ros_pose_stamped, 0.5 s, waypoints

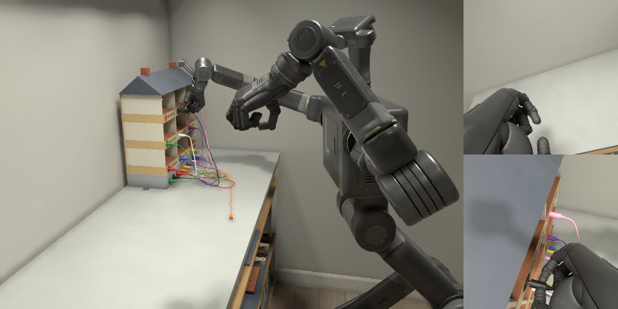R 599 -488 279, 56 18 -81, -21 -91 -35, 0, tips 17 36 106, 18 56 108, 7 45 63, -10 44 55, -23 42 50. L 335 326 401, 0 -29 -96, -100 0 0, 10, tips 17 -29 106, 18 -65 108, 6 -43 74, -10 -40 66, -21 -39 59. Base. Camera 365 1132 602, 2 -95 -30, -100 -2 -1
right_pose: {position: {x: 0.5992, y: -0.4883, z: 0.2788}, orientation: {x: -0.939, y: 0.152, z: -0.277, w: 0.140}}
right_gripper: {position: 0.0000}
right_thumb: {thumb_x: 0.0172, thumb_y: 0.0360, thumb_z: 0.1058}
right_index: {index_x: 0.0185, index_y: 0.0564, index_z: 0.1082}
right_middle: {middle_x: 0.0067, middle_y: 0.0447, middle_z: 0.0627}
right_ring: {ring_x: -0.0098, ring_y: 0.0436, ring_z: 0.0553}
right_little: {little_x: -0.0225, little_y: 0.0424, little_z: 0.0503}
left_pose: {position: {x: 0.3346, y: 0.3264, z: 0.4010}, orientation: {x: 0.699, y: -0.700, z: 0.105, w: 0.104}}
left_gripper: {position: 0.0103}
left_thumb: {thumb_x: 0.0173, thumb_y: -0.0289, thumb_z: 0.1059}
left_index: {index_x: 0.0178, index_y: -0.0652, index_z: 0.1077}
left_middle: {middle_x: 0.0063, middle_y: -0.0433, middle_z: 0.0742}
left_ring: {ring_x: -0.0099, ring_y: -0.0402, ring_z: 0.0659}
left_little: {little_x: -0.0215, little_y: -0.0386, little_z: 0.0591}
base: {forward: 0.0000, left: 0.0000, turn_left: 0.000}

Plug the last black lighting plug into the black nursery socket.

right_pose: {position: {x: 0.6120, y: -0.4871, z: 0.2820}, orientation: {x: -0.933, y: 0.170, z: -0.287, w: 0.133}}
right_thumb: {thumb_x: 0.0214, thumb_y: 0.0616, thumb_z: 0.0867}
right_index: {index_x: 0.0245, index_y: 0.0322, index_z: 0.0871}
right_middle: {middle_x: 0.0067, middle_y: 0.0447, middle_z: 0.0628}
right_ring: {ring_x: -0.0099, ring_y: 0.0437, ring_z: 0.0553}
right_little: {little_x: -0.0223, little_y: 0.0423, little_z: 0.0504}
left_pose: {position: {x: 0.3342, y: 0.3262, z: 0.4012}, orientation: {x: 0.699, y: -0.700, z: 0.105, w: 0.104}}
left_gripper: {position: 0.0105}
left_thumb: {thumb_x: 0.0168, thumb_y: -0.0293, thumb_z: 0.1061}
left_index: {index_x: 0.0180, index_y: -0.0654, index_z: 0.1079}
left_middle: {middle_x: 0.0063, middle_y: -0.0434, middle_z: 0.0744}
left_ring: {ring_x: -0.0099, ring_y: -0.0403, ring_z: 0.0653}
left_little: {little_x: -0.0211, little_y: -0.0384, little_z: 0.0584}
base: {forward: 0.0002, left: 0.0000, turn_left: 0.000}
